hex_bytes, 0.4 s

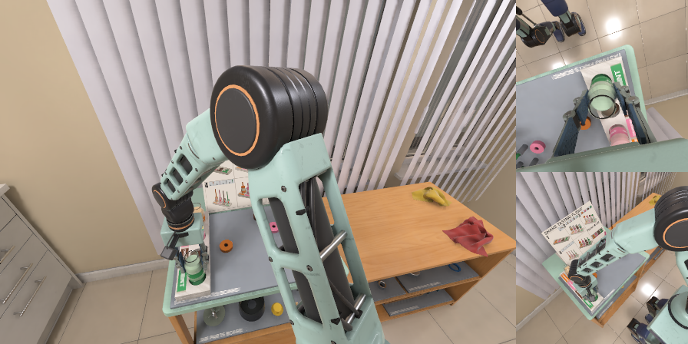R -193 592 372, 0 100 -1, -99 0 -16, 51. Base. Camera 699, 0 57 82, 100 0 0

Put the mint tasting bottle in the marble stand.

7FE7FC8BC800800800B3B800800800
